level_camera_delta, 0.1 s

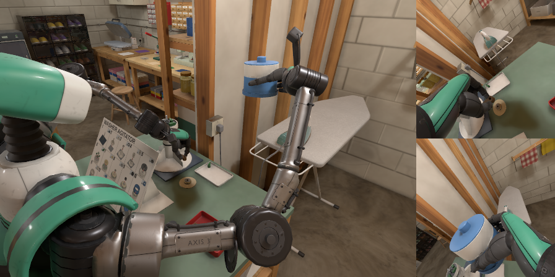R 172 215 726, -60 37 71, 76 1 64, 91, tips 15 -11 123, 20 96 126, 3 95 126, -13 93 122, -28 94 107. L -95 521 775, 6 99 11, -72 12 -69, 0, tips 15 -36 124, 16 -58 126, 7 -45 65, -11 -43 57, -22 -41 52. Base. Camera 738, 0 50 87, 100 0 0

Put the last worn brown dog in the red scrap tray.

R500499499500500500485t501535504i500480501m501488499r500496500l500501500 L520514452502520500501t501493498i501507498m500500500r500500500l500500500
